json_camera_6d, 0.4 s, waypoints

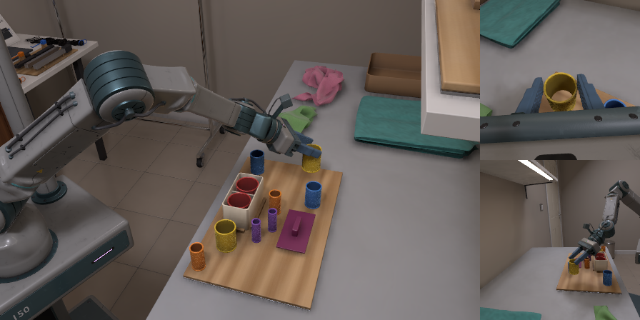R 184 -33 1113, 84 30 46, 23 56 -79, 48. Camera 761, -4 -81 -59
{"arm": {"position": [0.184, -0.033, 1.113], "rotation": [0.491, -0.772, -0.403, 0.233, 0.562, -0.794], "gripper": 0.048}}

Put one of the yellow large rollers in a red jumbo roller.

{"arm": {"position": [0.107, -0.037, 1.065], "rotation": [0.502, -0.747, -0.437, 0.155, 0.575, -0.804], "gripper": 0.042}}
